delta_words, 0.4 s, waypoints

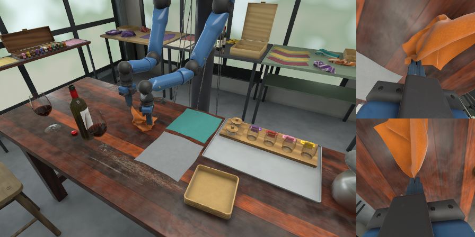R -302 631 1023, -3 100 -5, -60 -6 -80, 2. L -171 683 908, -1 100 3, 5 -3 100, 2. Base. Camera 724, -1 59 81, 100 1 0

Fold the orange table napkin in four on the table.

R left 5 up 19 near 4 tipnear 3 tipleft 2 open 1 L right 3 up 33 near 4 tipnear 4 cw 9 tipleft 1 open 2 B500500500
